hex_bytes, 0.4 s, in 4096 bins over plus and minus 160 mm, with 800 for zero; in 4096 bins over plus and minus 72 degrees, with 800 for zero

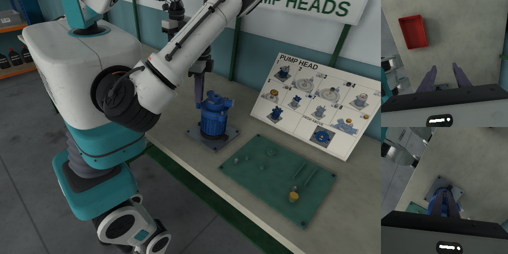R 38 470 762, 0 100 0, 33 0 95, 12. L -54 406 1017, 0 100 0, 71 0 71, 52. Base. Camera 625, 1 63 78, 100 -1 0

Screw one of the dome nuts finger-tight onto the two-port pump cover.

7F78068077FF8028CEC98800800800800800800983800800800
